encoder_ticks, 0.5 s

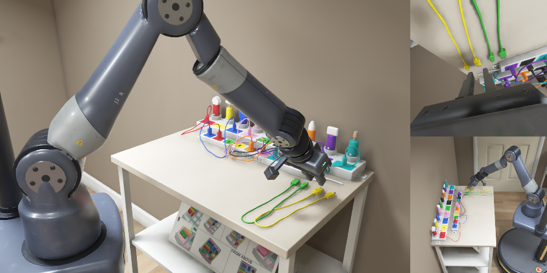R joints 6 45 86 55 21 -74, 663 5 51, 60 23 -77, -36 93 0, 23. Torso joints 435. Base. Camera 151 -653 481, 29 88 -37, 95 -31 0
2113,2565,3024,2671,2282,1207,23,435,0,0,2048

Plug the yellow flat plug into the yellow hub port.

2102,2616,3013,2782,2247,1100,23,435,0,0,2048
